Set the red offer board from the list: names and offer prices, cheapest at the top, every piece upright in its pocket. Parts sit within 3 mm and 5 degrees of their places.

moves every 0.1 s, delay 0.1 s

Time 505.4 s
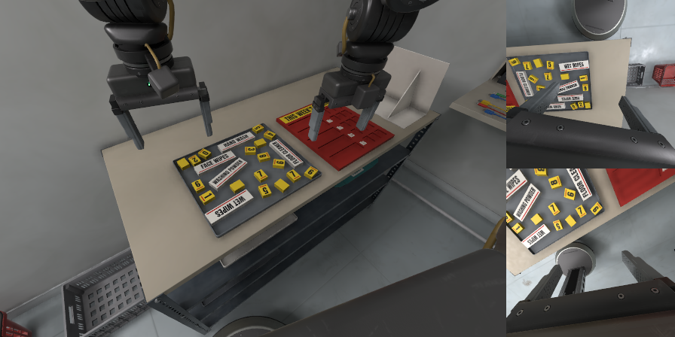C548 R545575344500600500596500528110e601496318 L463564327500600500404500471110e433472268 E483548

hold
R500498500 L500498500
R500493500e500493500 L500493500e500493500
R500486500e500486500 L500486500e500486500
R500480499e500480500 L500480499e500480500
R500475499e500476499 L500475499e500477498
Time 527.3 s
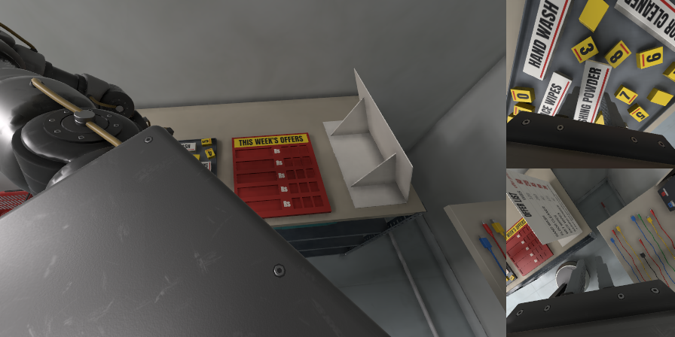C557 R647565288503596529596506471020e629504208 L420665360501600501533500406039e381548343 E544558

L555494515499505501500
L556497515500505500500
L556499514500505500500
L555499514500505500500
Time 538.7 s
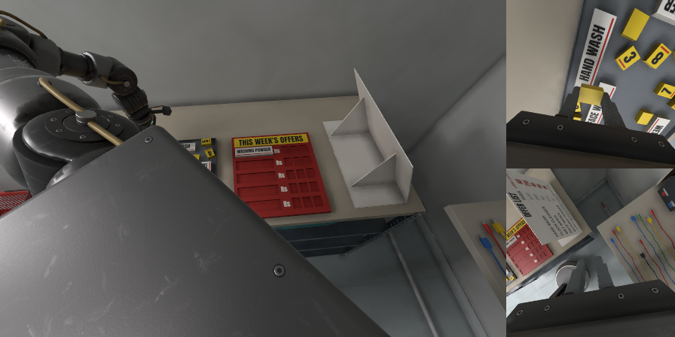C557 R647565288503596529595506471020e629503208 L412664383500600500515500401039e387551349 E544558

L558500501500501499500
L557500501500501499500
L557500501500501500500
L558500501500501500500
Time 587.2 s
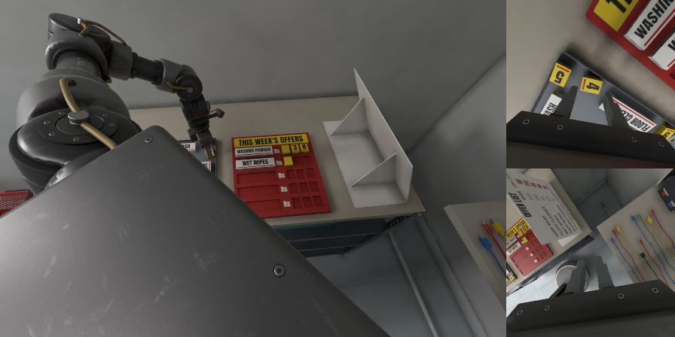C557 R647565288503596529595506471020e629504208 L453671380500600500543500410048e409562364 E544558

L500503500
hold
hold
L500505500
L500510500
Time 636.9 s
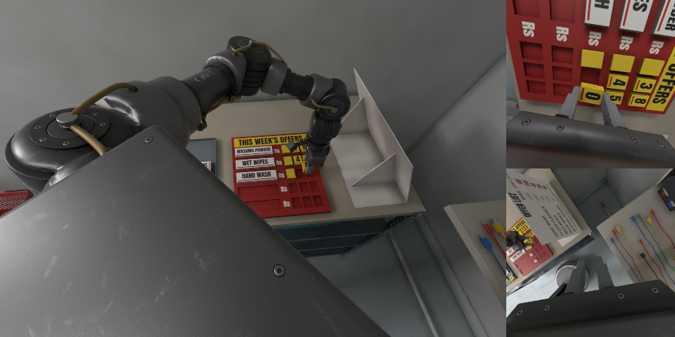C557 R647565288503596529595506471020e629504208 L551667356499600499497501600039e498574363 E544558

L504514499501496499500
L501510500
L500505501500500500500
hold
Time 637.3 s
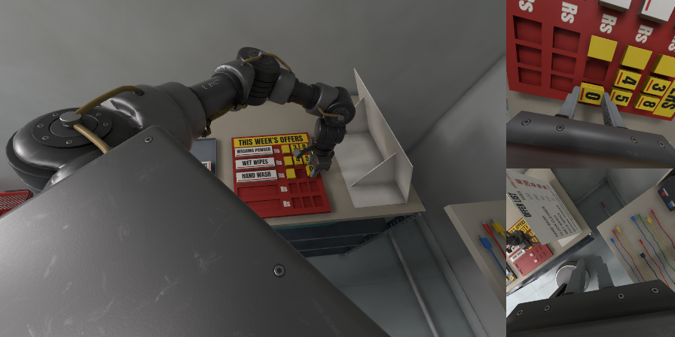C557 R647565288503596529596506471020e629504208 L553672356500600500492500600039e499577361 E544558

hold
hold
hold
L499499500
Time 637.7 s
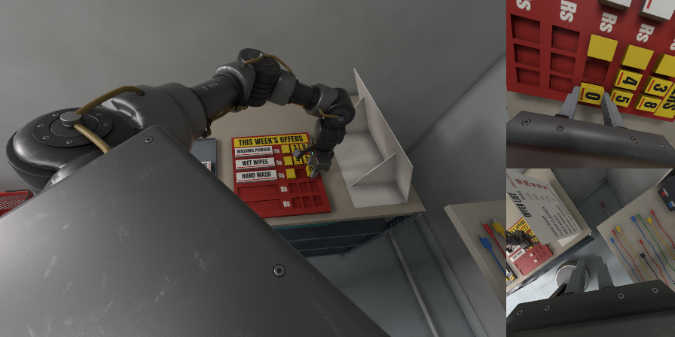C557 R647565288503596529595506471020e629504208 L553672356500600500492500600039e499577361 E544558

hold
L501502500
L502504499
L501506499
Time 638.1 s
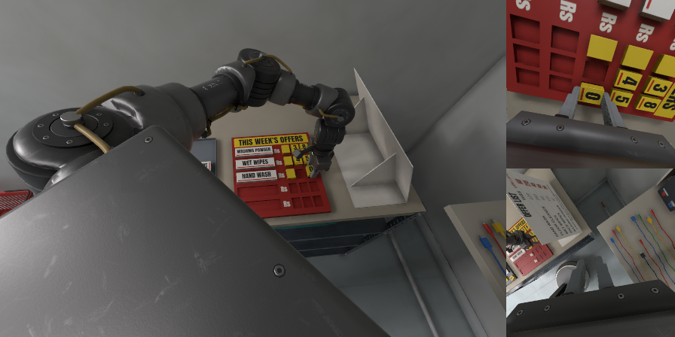C557 R647565288503596529595506471020e629504208 L554673356500600500492500600039e500578361 E544558

L501505500
L500505500
L500505500
hold
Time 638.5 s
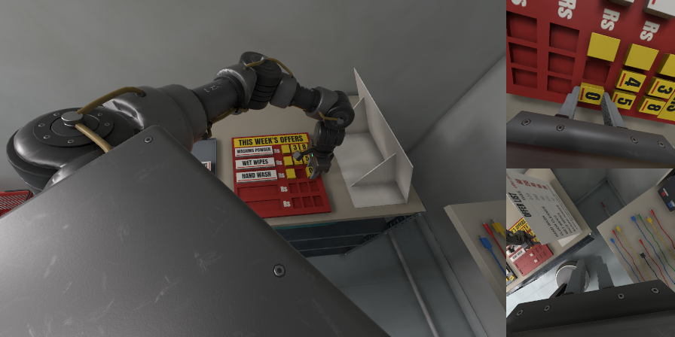C557 R647565288503596529596506471020e629504208 L554675356500600500492500600039e500579360 E544558

hold
hold
L500501500500501500510
L500501500500501500509
L500501500500500500500
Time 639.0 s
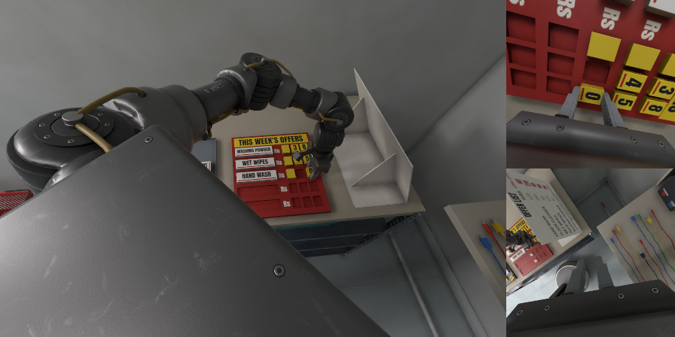C557 R647565288503596529596506471020e629504208 L554675356500600500493500600046e500579360 E544558

hold
L500494500
L499484500
L491477500
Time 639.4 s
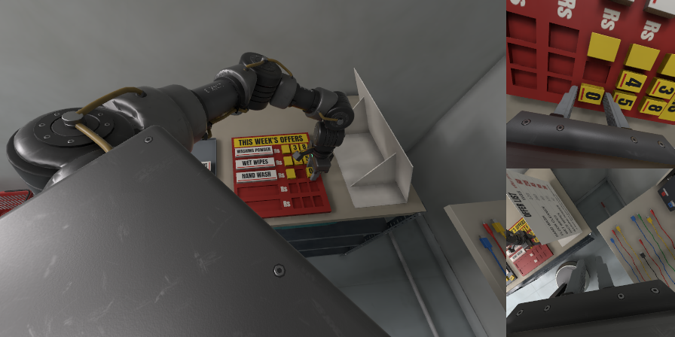C557 R647565288503596529595506471020e629504208 L554673356500600500492500600048e499578361 E544558

L476475500e478484517
L460480499e466479522
L449485499e456481523
L442493499e450490520
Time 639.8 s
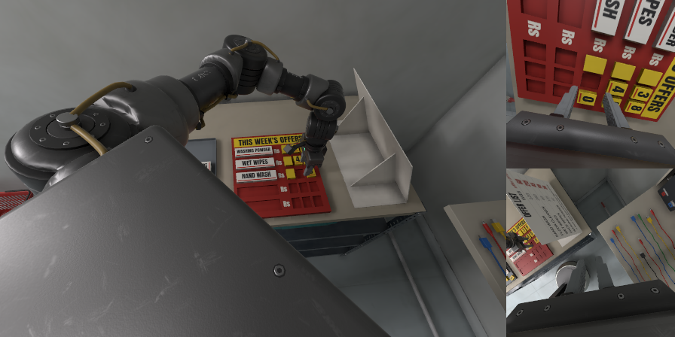C557 R647565288503596529596506471020e629504208 L540665356500600501492499600048e487571369 E544558

L440497499e447496516
L440499499
L441500498
L441500498
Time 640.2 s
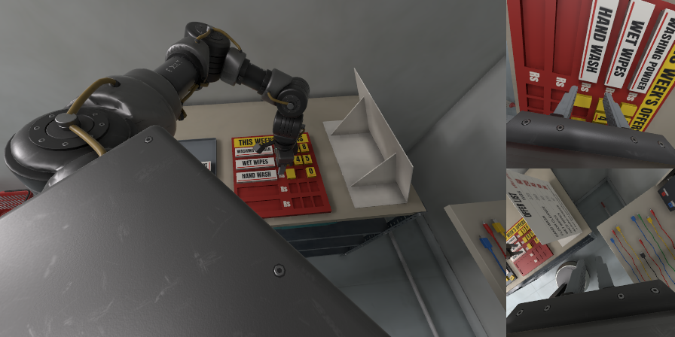C557 R647565288503596529596506471020e629504208 L517664356500600500492500600048e466569374 E544558

L440500498
L441500499
L442500499
L442500499
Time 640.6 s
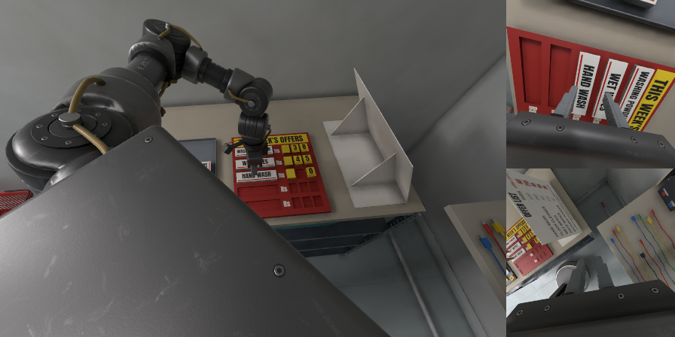C557 R647565288503596529596506471020e629504208 L490664355500600500492500600048e442568375 E544558

L442500499
L441500498
L440500499
L441500499
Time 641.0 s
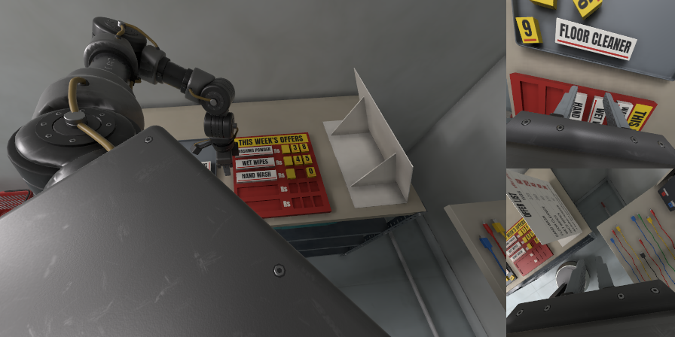C557 R647565288503596529596506471020e629504208 L470664355500600500492500600048e419565369 E544558

L441500499
L442500499500501500500
L441500498
L441500498
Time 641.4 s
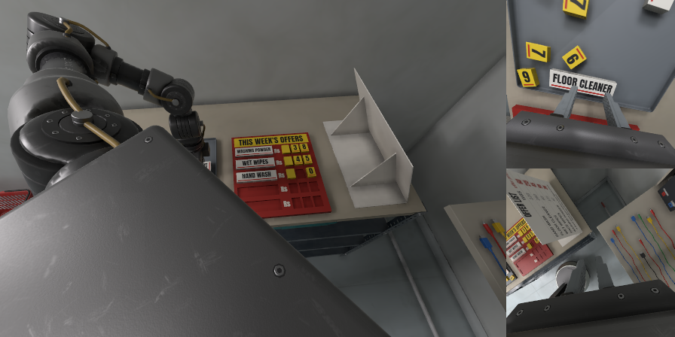C557 R647565288503596529596506471020e629504208 L446664355500600500493500600048e397557357 E544558

L441500499
L441500499
L441499499
L441499499e472479466
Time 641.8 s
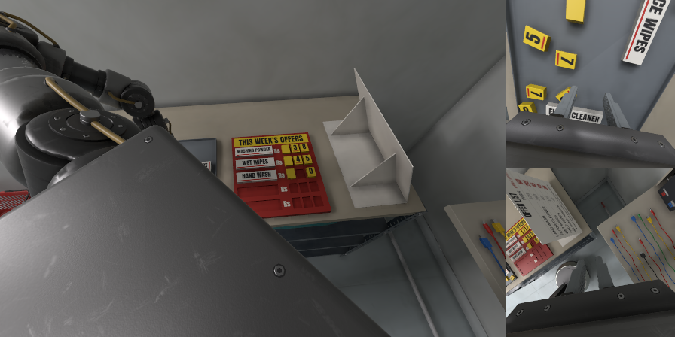C557 R647565288503596529596506471020e629504208 L420664355500600500493500600048e383548344 E544558

L441500499e477481469
L442500499e482482473
L441500498e485484475
L441500498e489487480
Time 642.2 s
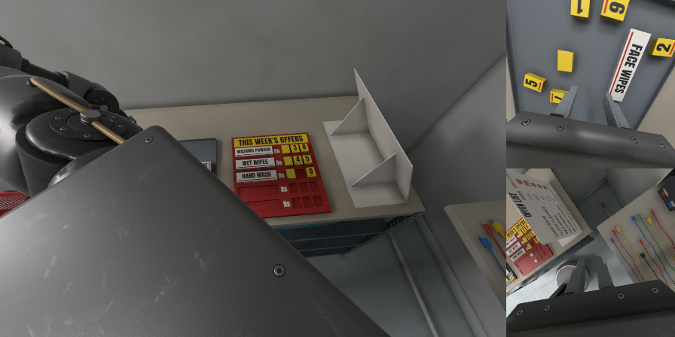C557 R647565288503596529595506471020e629503208 L396664354500600500493500600048e375541333 E544558

L442501499e491490483
L445503499
L451507499
L461510499
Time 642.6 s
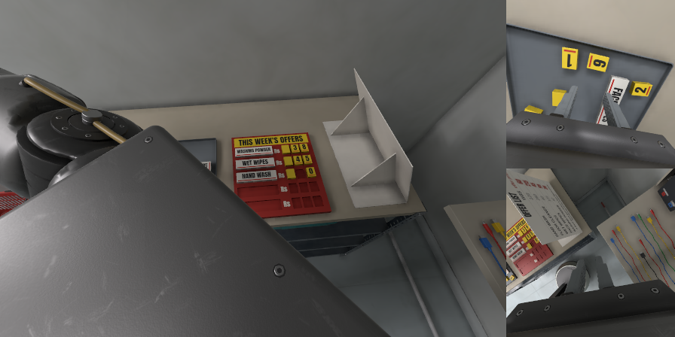C557 R647565288503596529596506471020e629504208 L375666354500600500493500600048e373539329 E544558

L472513500
L484514500
L493511500
L499507500
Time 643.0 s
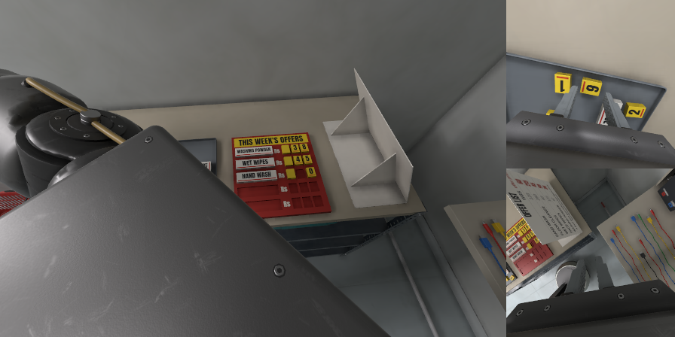C557 R647565288503596529596506471020e629504208 L369671354500600500493500600048e374542331 E544558

hold
hold
hold
L500505500
L500510500
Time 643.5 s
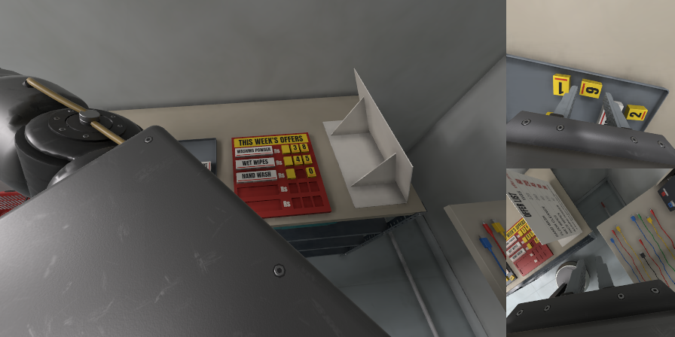C557 R647565288503596529595506471020e629504208 L369671354500600500493500600048e374543332 E544558

L500513500e507509512
L500512500e508508513
L500508500500499500500e508505512
L500504499e506503509
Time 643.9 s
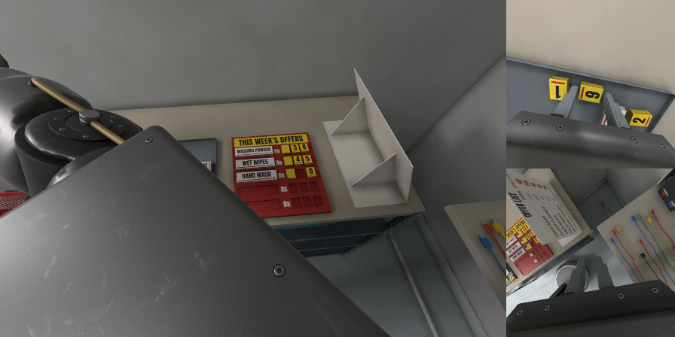C557 R647565288503596529595506471020e629504208 L369676354500600500493500600048e377546337 E544558

hold
hold
L500500500
L500500500500500500484
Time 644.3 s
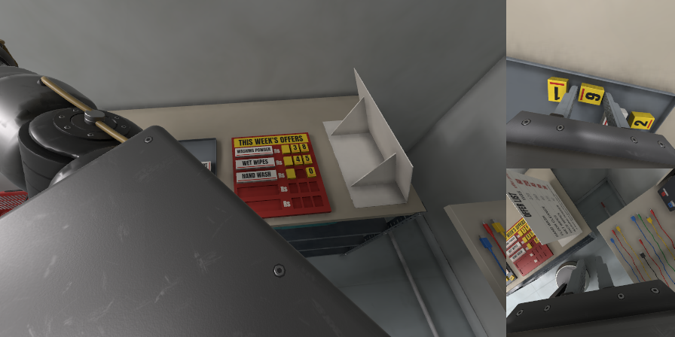C557 R647565288503596529596506471020e629504208 L369677354500600500492500600048e378546338 E544558

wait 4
L500500500500500500492
hold
hold
L500489500
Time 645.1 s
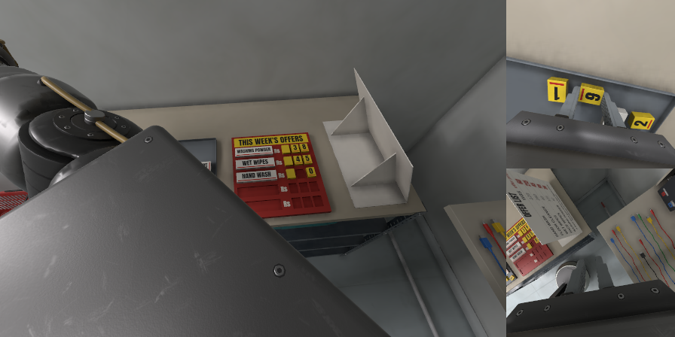C557 R647565288503596529595506471020e629504208 L369677354500600500492500600039e378546338 E544558

L502479500e494480489
L513472500e494476488
L528473500e495477488
L545479501
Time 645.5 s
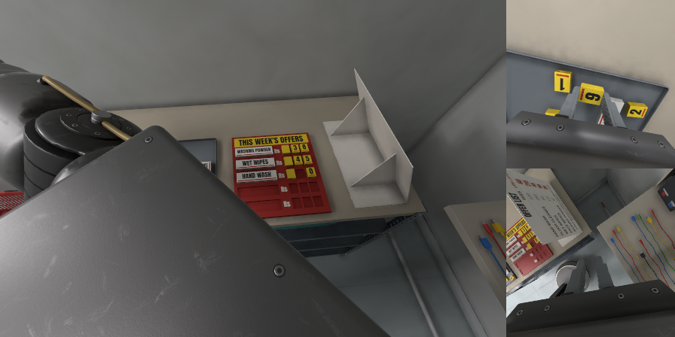C557 R647565288503596529596506471020e629504208 L375667354500600500492500600039e376538333 E544558

L555487501
L560494501
L560498501
L561500501
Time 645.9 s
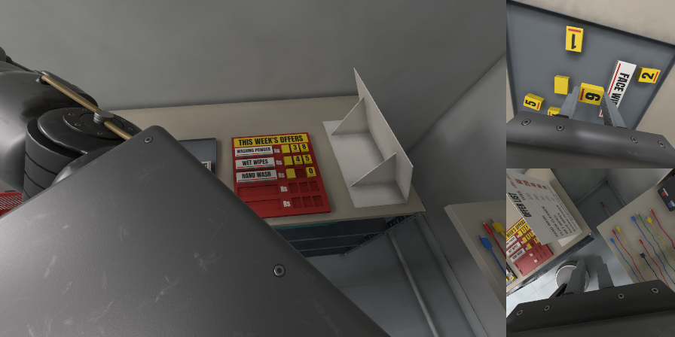C557 R647565288503596529595506471020e629504208 L397664354500600500492500600039e377538335 E544558

L561500501
L560500501
L560500501
L560500501
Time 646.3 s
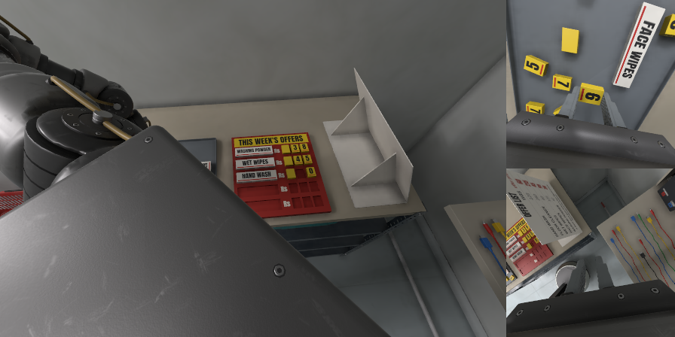C557 R647565288503596529595506471020e629504208 L421664355500600500492500600039e383546345 E544558

L560500501
L560500501
L561500501
L561500500e545528532
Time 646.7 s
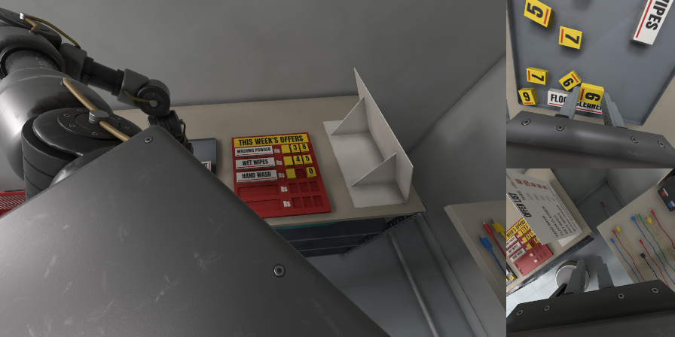C557 R647565288503596529595506471020e629504208 L448664355500600500492500600039e396558356 E544558

L560500500e550525531
L560500501e554522529
L560500501e558520526
L560500501e560515523
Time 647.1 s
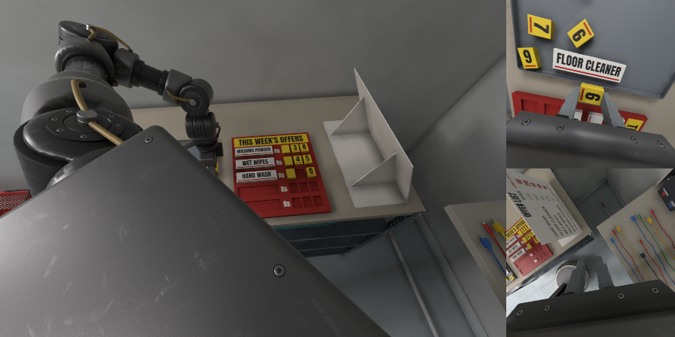C557 R647565288503596529595506471020e629504208 L472664355500600500492500600039e417567367 E544558

L561500501
L561500500
L560499500
L559500500e562502508
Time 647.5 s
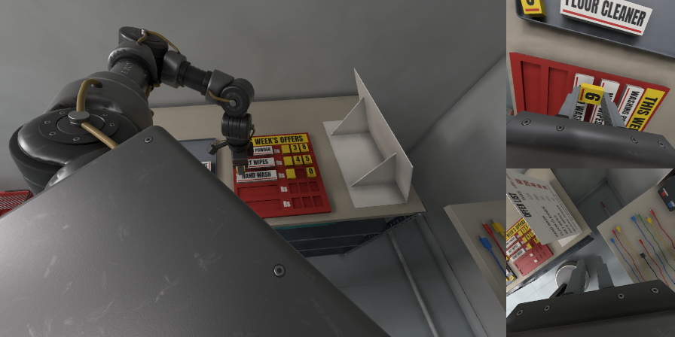C557 R647565288503596529595506471020e629504208 L493664355500600500492500600039e441572373 E544558

L560500501e565494506
L561499501e564493502
L561499501e560497497
L560500501
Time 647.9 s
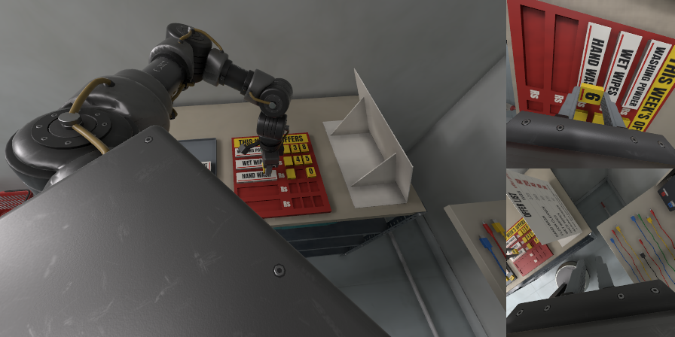C557 R647565288503596529595506471020e629504208 L517664355499600500492500600039e466570374 E544558

L559502501
L554505501
L545508500
L531513500
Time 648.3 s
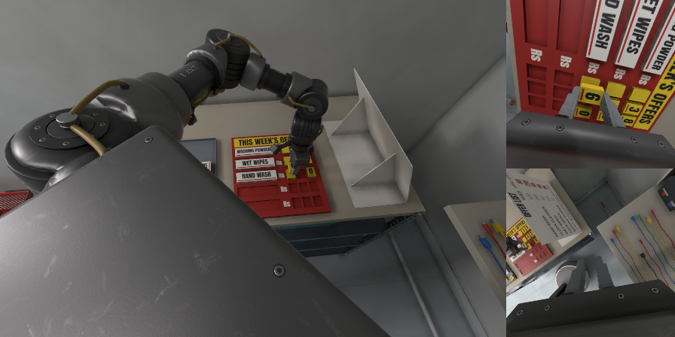C557 R647565288503596529595506471020e629504208 L539666355499600499492500600039e486572369 E544558

L518517500
L507515501
L501511500
L500505500
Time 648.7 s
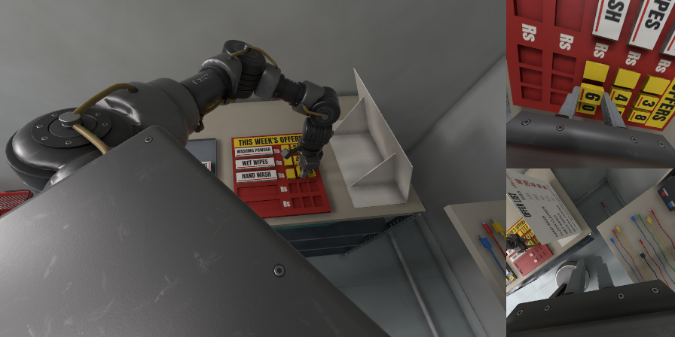C557 R647565288503596529596506471020e629504208 L544672355500600500492500600039e491576366 E544558

hold
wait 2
L500500500500499500500
hold
hold
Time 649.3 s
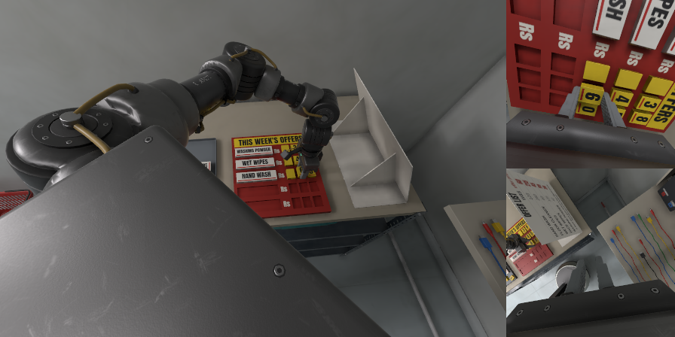C557 R647565288503596529595506471020e629504208 L544672355500600500492500600039e491576366 E544558

hold
L500501500
L500503500
L500505500
L499506500
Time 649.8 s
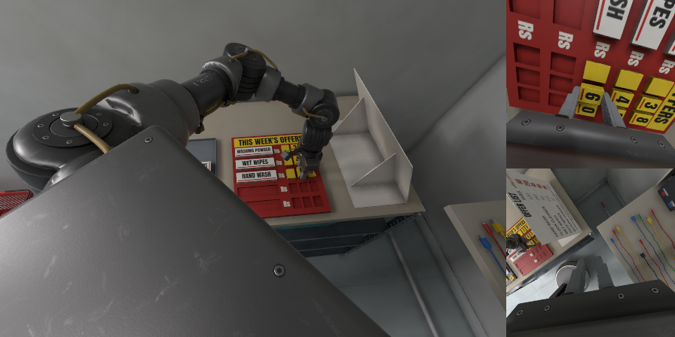C557 R647565288503596529595506471020e629504208 L544673355500600500492500600039e491577365 E544558

L499506500
L500505500
hold
hold
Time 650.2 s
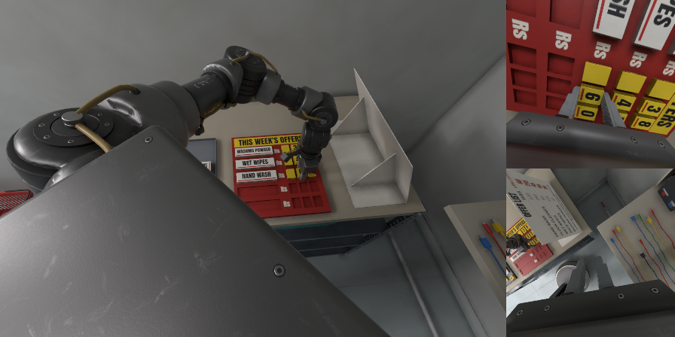C557 R647565288503596529595506471020e629504208 L544675355500600500492500600039e491578365 E544558

hold
L500500500500499500510
L500500500500499500509
hold
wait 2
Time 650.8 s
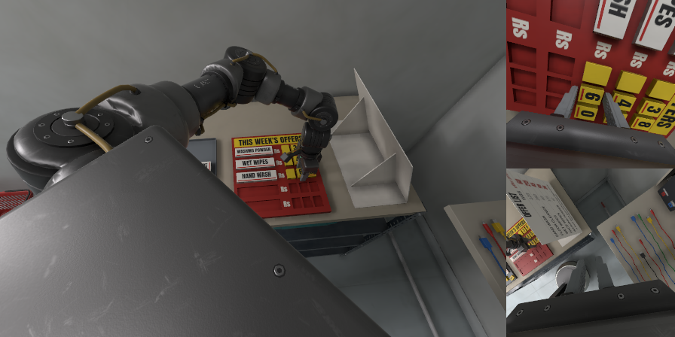C557 R647565288503596529595506471020e629504208 L544675355500600500491500600048e491578365 E544558

hold
L499495500
L499485500
L491477501
L477476502e477482514
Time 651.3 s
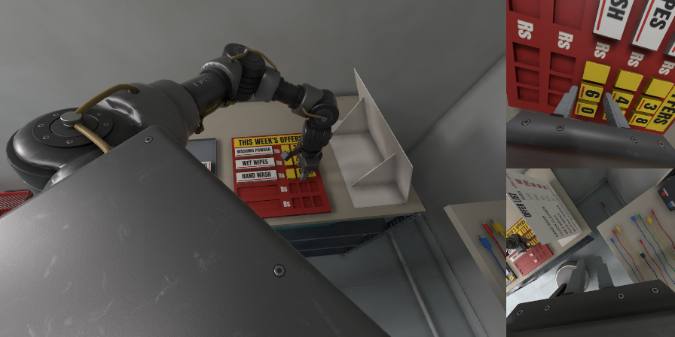C557 R647565288503596529595506471020e629504208 L543670355500600500491500600048e489575367 E544558

L462480503
L450486504
L444493505
L442497506
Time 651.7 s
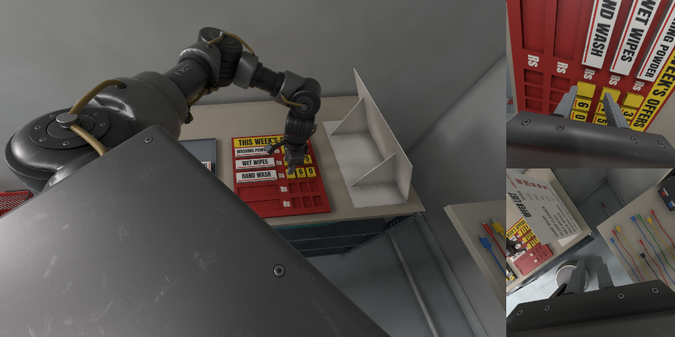C557 R647565288503596529596506471020e629504208 L525664357500600500491500600048e472571373 E544558

L443499505500501500500
L443499505
L442500505
L442500505e444490498
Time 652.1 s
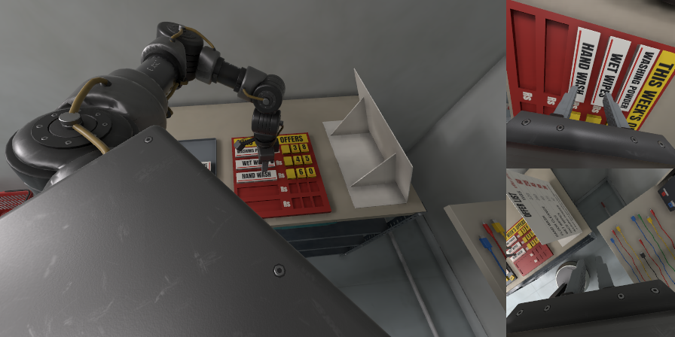C557 R647565288503596529595506471020e629504208 L502664359500600501491499600048e449569375 E544558

L443500505
L443500505
L443500505
L443500505
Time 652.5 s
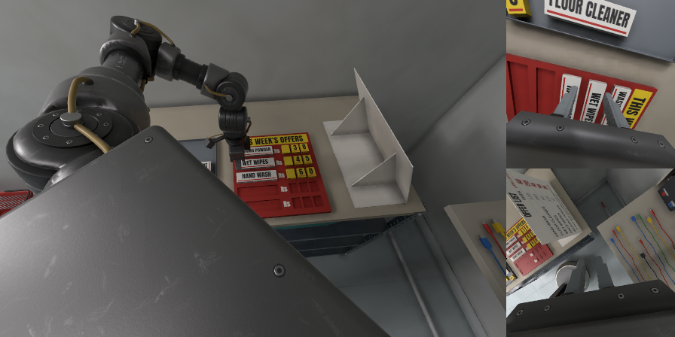C557 R647565288503596529596506471020e629504208 L479664362500600500492500600048e427565372 E544558

L443500505
L442500505
L442500505
L443500505
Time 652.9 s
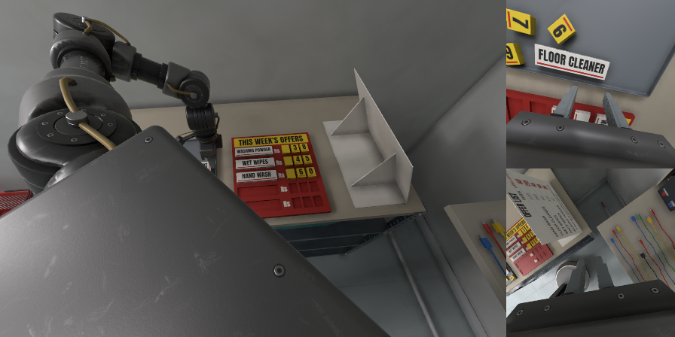C557 R647565288503596529596506471020e629504208 L456664364500600500492500600048e406560363 E544558

L443500505
L443500505
L443500506
L442500506
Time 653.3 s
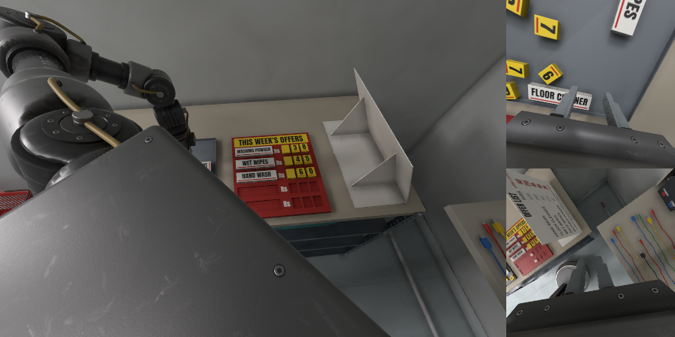C557 R647565288503596529596506471020e629504208 L434664366500600500492500600048e390553352 E544558

L442499506500500500500
L443499505e477486475
L443500505e480489477
L443502505e484491480
